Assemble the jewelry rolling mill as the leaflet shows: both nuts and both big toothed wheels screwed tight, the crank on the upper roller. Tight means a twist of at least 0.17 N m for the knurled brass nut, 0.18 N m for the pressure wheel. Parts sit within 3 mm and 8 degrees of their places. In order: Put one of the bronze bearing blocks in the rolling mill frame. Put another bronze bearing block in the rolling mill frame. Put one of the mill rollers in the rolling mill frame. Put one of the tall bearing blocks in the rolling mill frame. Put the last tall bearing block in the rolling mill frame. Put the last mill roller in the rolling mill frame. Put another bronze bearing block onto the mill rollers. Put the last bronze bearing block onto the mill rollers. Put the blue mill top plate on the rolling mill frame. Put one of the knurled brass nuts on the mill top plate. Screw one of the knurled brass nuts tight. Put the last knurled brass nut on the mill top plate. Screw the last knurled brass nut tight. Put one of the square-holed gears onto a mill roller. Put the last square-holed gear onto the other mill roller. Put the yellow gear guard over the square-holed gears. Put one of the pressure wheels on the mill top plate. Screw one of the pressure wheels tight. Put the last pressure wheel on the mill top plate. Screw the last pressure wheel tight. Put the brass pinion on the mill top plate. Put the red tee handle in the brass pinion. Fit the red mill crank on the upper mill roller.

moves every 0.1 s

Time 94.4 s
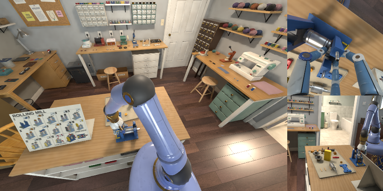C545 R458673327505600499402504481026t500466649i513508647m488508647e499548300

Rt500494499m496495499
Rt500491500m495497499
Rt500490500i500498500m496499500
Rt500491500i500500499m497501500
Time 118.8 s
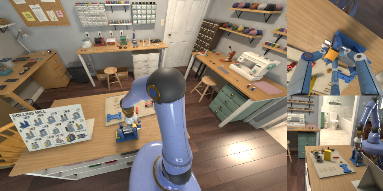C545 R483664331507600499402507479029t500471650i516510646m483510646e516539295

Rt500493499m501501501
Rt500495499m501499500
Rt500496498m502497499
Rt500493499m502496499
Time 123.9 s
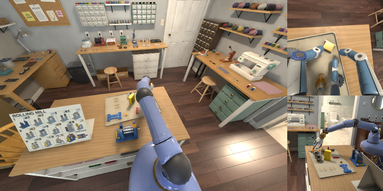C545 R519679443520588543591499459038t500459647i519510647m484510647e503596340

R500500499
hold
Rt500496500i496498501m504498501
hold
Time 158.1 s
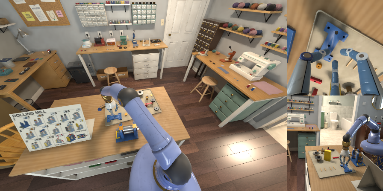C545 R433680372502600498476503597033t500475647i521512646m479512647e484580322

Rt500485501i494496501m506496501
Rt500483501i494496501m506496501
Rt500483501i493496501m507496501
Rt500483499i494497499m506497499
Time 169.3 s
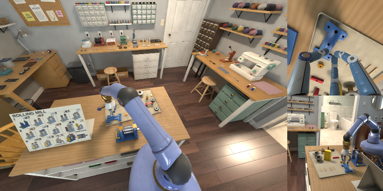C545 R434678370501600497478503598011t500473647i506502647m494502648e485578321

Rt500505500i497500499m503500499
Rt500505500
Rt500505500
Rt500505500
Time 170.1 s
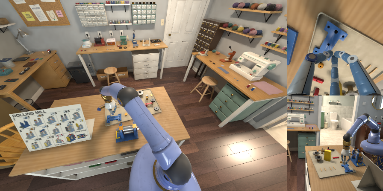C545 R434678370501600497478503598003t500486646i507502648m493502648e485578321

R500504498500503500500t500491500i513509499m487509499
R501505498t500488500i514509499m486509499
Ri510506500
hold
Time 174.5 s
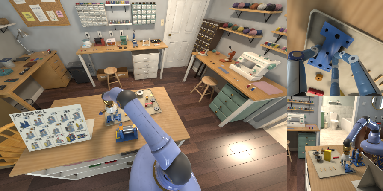C545 R433691369501600497481503598023t500453646i505503645m495503645e482584323

R500477500
R500468500
R500467499
R500482500t500511496i472492480m528492480
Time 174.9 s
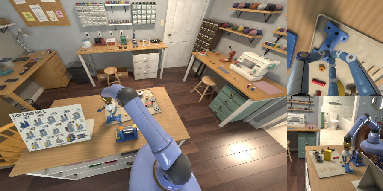C545 R433679369501600498481502598012t500477641i505492642m495492642e484578321

R500496500t500491506i500511505m500511505
Rt500494506i499511505m501510505
Rt500495505
Rt500502501
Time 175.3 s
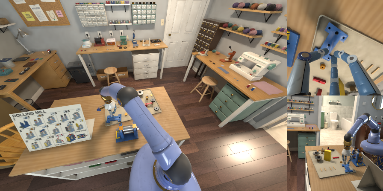C545 R434678369501600497481503598012t500472647i506501648m493501648e484577320

Rt500505500m503501499
Rt500505500i497500499
Rt500505500
Rt500505500
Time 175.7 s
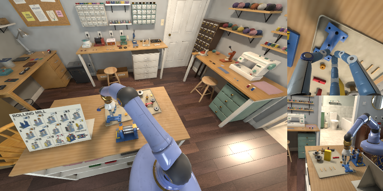C545 R434678369501600497481503598008t500477647i507502648m493502648e484577320

Rt500505500
Rt500505500
Rt500505500
Rt500505500
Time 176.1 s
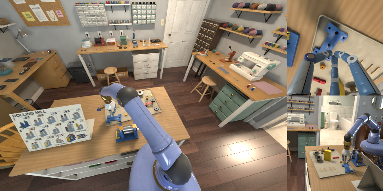C545 R434678369501600497481503598004t500484647i507502648m493502648e484577320

Rt500489499i506505500m494505500
Rt500487501
Rt500487501
Rt500483502i502502499m498502499
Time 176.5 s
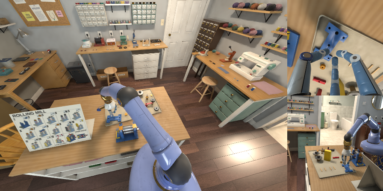C545 R434678369501600497481503598019t500473647i511506648m489506648e484577320

Rt500484501
Rt500484500i500500499m500500499
Rt500485499
Rt500487499
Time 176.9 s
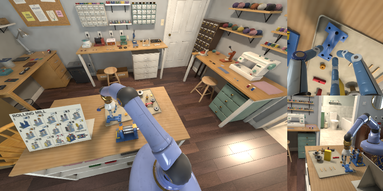C545 R434678369501600497481503598032t500454648i511507647m488507647e484577320

hold
Rt500496499
hold
hold
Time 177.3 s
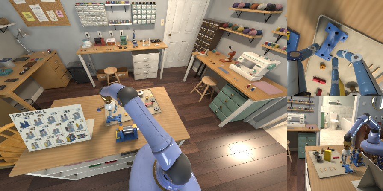C545 R434679369501600497481503598038t500446647i512507647m488507647e484577320

R501508500501502500500
R502517499502504500500
R502522499502504500500
R501522499
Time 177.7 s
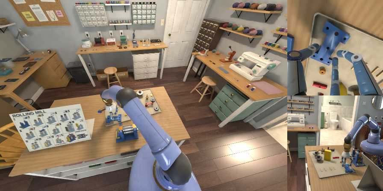C545 R434686369501600500486501599038t500446647i512507647m488507647e483579321

R501519498
R501513498
R501506498
hold
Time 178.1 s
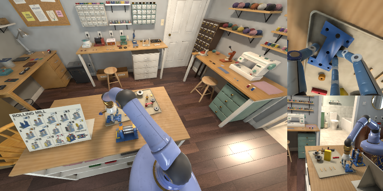C545 R434691368501600500486500599038t500446647i511507647m488507647e482582321

R500501500
Ri501500500
Rt500503500i498499500m502499500
Rt500505500i496498500m504498500
Rt500505500
Rt500505500i496498500m504498500
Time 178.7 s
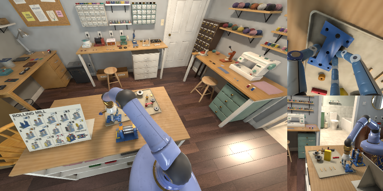C545 R434691368501600500486500599032t500449647i509505646m490505646e482582321

Rt500505500i496498500m504498500
Rt500500501i496497500m504498500
Rt500502500i498499499m502499499
Rt500506499i494496496m506497496
Rt500508499i494496495m507496495
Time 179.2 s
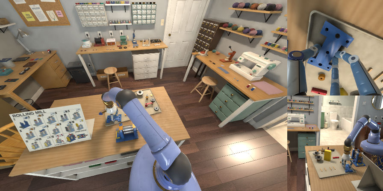C545 R434690368501600500486500599027t500451647i507504647m493504647e482582321

Ri493496496
R500503500
R500505500
R501506500
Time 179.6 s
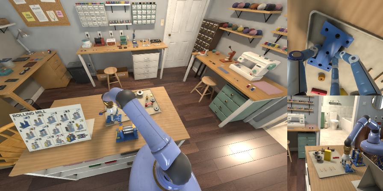C545 R434691368501600500486500599026t500451647i506504646m494504646e482582322

hold
hold
Rt500513498i487493492m513493492
Rt500522496i479488484m522488484
Rt500527493i474485478m526485478
Rm526485478
R500505500i474485478
Rt500526494
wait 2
R500503500
R500502500
R500501500
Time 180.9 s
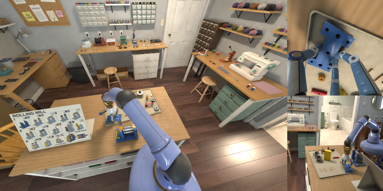C545 R434691368501600499486501599023t500453646i505503645m495503645e482582322

R500499500
R500498500
R500497500
R500496500
R500495500
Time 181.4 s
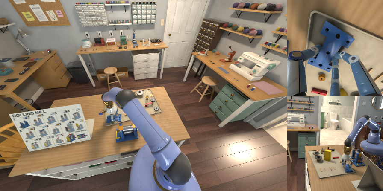C545 R434690368501600500486500599023t500453646i505503645m495503645e482582321

R500494500
R500494500
R500495500
R501495500
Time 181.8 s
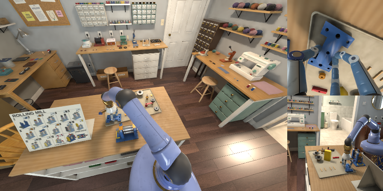C545 R434689368501600500486500599023t500453646i505504645m495503645e482581321

hold
hold
R500495500499501500500
R500492499
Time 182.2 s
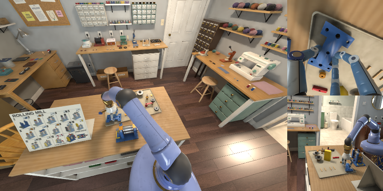C545 R434688368501600500487501599023t500453646i505504645m495503645e483580321

R500492498500503500500
R499495497500505500500
R498497496499508500500
R497498495499510500500
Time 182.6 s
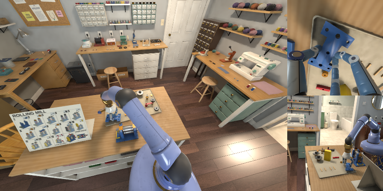C545 R434686367501600499494501600023t500453646i505504645m495503645e482579319

R496499494500511500500
R496499493500513500500
R496499493499515500500
R496498492499517500500
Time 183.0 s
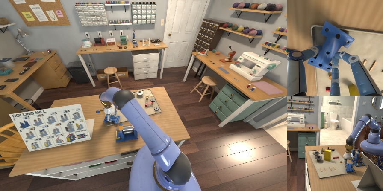C545 R432686364501600499511501599023t500453646i505504645m495503645e480579317

R496499492499516500500
R496499493499515500500
R496498494499513500500
R497498494500511500500
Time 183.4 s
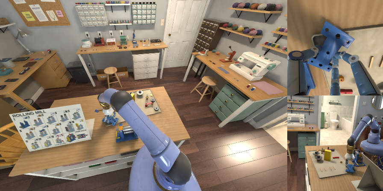C545 R430687361501600498534502594023t500453646i505504645m495503645e478578315

R497499495500509500500
R498500497499507500500
R499503498499504500500
R500504498500502501500
